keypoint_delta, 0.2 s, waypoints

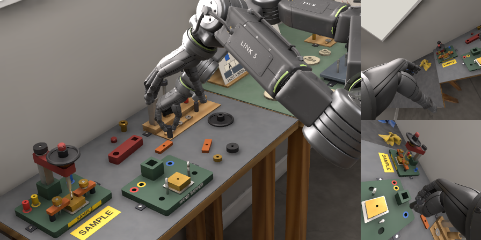R -86 842 1426, 0 100 1, -99 0 11, 8, tips 13 29 104, 20 51 105, 5 50 105, -9 35 47, -18 35 42. L -42 538 1022, 0 100 0, 97 0 -26, 81, tips 13 10 103, 18 -89 104, 3 -90 105, -11 -90 102, -24 -88 86. Base. Camera 1010, -3 50 87, 100 7 0

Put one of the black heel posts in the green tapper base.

R484511429490500499507499498t502513496i499493497m500494497r500500500l501499501 L500500500500500500500500500 B500500500
